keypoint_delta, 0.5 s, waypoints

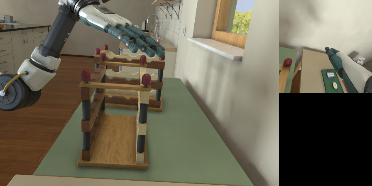R -32 104 502, 21 97 -7, 83 -22 -52, 30, tips 56 103 75, 27 144 97, 4 153 102, -18 145 98, -40 122 85. Base. Camera 455, 2 32 95, 100 -7 0

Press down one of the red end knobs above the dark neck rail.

R446569591537495466526480475t501500500i500499500m500499501r500500500l500500500 B500500500
